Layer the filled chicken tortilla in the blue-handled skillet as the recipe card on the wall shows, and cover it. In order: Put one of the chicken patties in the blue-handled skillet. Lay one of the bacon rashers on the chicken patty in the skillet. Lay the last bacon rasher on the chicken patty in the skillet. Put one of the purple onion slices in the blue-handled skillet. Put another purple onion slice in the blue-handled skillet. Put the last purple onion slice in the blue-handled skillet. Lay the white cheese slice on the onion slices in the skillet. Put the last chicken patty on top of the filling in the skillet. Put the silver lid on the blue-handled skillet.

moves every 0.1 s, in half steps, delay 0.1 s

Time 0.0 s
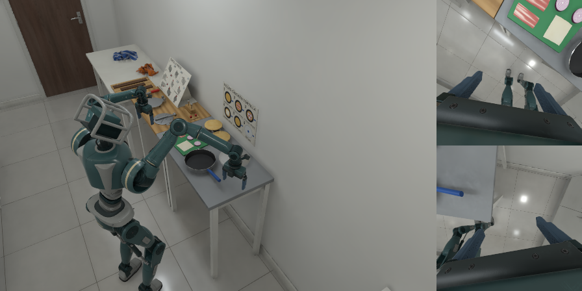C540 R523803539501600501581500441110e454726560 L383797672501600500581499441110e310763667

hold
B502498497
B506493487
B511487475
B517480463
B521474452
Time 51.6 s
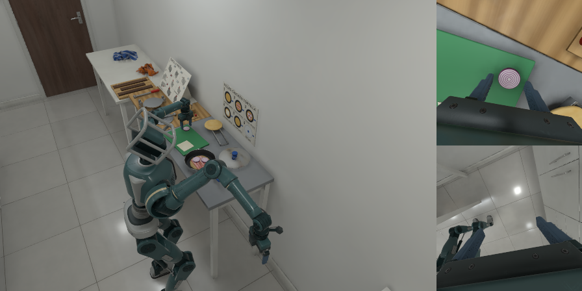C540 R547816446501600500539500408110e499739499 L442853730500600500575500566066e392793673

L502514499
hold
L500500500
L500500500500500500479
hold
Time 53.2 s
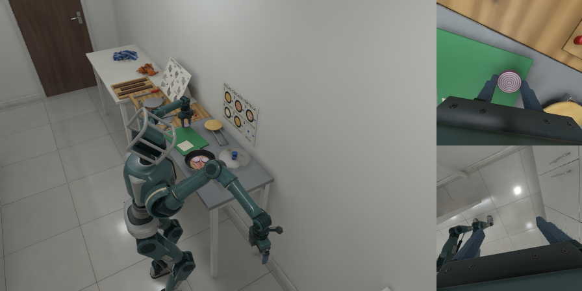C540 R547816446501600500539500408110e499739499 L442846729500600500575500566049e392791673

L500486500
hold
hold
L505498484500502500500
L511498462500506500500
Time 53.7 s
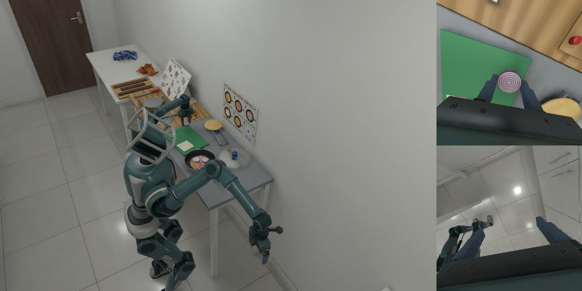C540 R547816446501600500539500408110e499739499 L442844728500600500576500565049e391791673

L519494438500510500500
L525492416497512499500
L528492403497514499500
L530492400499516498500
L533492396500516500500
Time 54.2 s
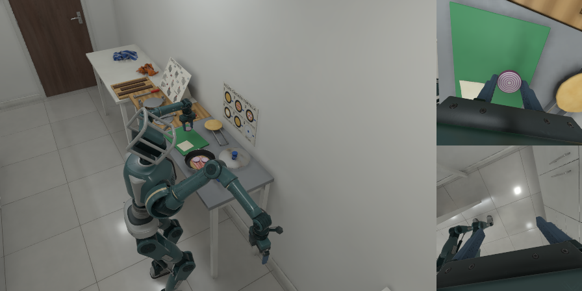C540 R547816446501600500539500408110e499739499 L449842706500600501583499556049e381790672

L531494397498516501500
L533496396498516501500
L534496398497516499500
L533496396497516499500e516496505
L531498397498514501500e523494506
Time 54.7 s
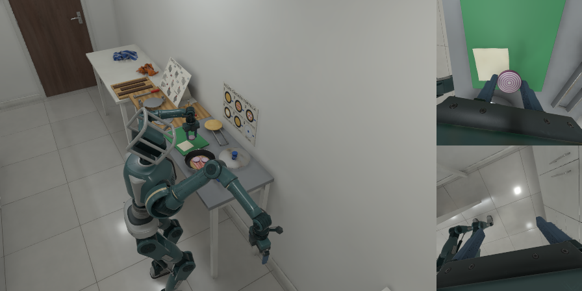C540 R547816446501600500539500408110e499739499 L456841681500600500590500544049e381790672

L532500399500514500500
L533502396500514500500
L531500397497514499500
L532500399497514499500
L532502399500516500500
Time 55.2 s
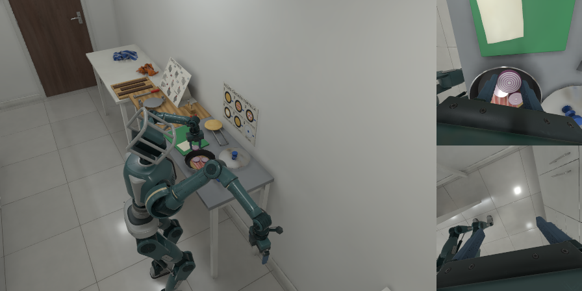C540 R547816446501600500539500408110e499738499 L464840652500600500595500532049e391791673

L532504399500516500500e572502498
L528512408500514500500e571500494
L524526421499510498500
L515542451497506499500
L505550484
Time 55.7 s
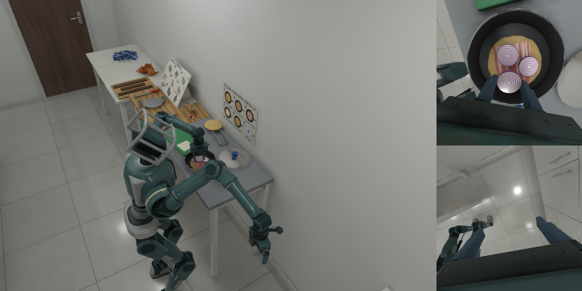C540 R547816446501600500539500408110e498739499 L472846627500600500598500520049e411793672

L500544500
L498532501500500500514
L498516501502500499508
hold
hold
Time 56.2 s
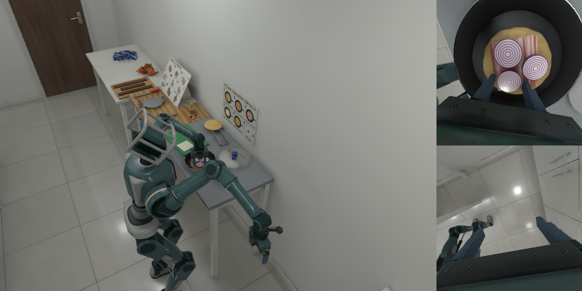C540 R547816446501600500539500408110e498739499 L472853627500600500598500519057e411796672

hold
hold
L500484500
L501464502
L497444511500498500500
L489434526498494501500
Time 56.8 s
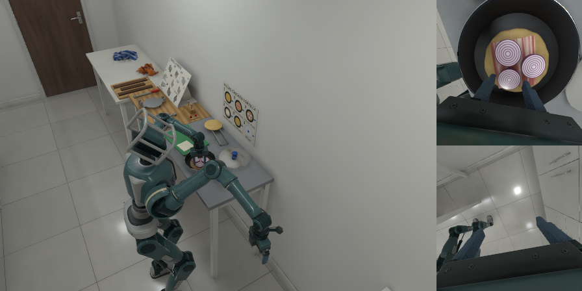C540 R547816446501600500539500408110e498739499 L472848628500600500598500520057e410794672

L477454555499486503500
L466482581499476503496
L461498593499474503500
L461502596499474503500
L462504595499474503500
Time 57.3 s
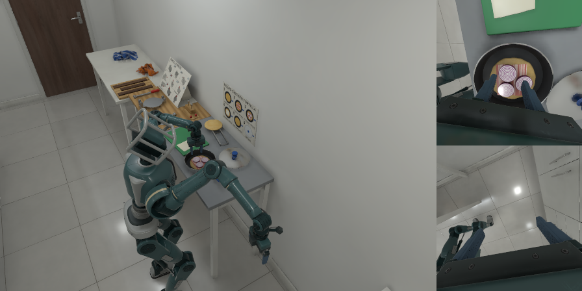C540 R547816446501600500539500408110e498739499 L464840647499600499593501536053e393791673

L462506595499474503492e444490496
L462508595501474502500
L461508593501474502500
L462512586499476503500
L469510578499478503500
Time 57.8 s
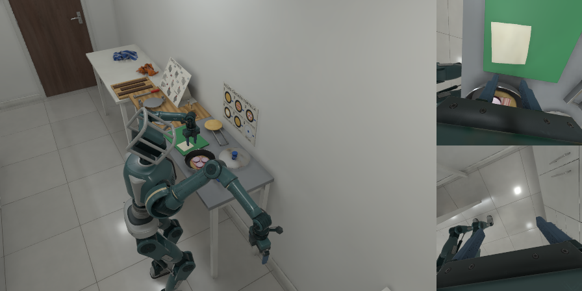C540 R547816446501600500539500408110e499739499 L454842672497600497581504558045e379790672

L477508560501484502500
L484504538501490502500
L492502518502494499500
hold
hold
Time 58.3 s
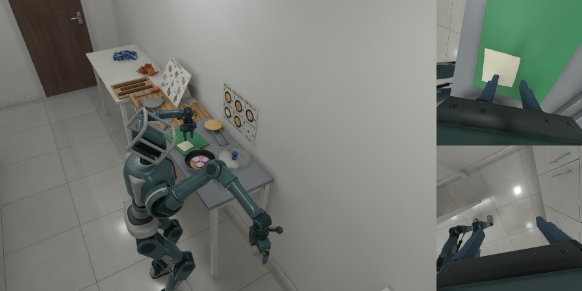C540 R547816446501600500539500408110e499739499 L449844684497600497574504567045e377790671

hold
L500516500
L500532500
L499544498
L499546498
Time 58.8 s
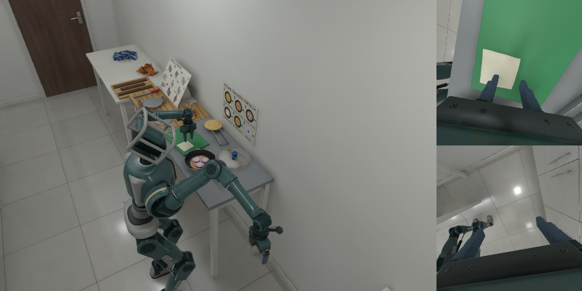C540 R547816446501600500539500408110e499739499 L450848684497600497574504567045e377790671

L499540498
L500528500
L499514498
hold
hold
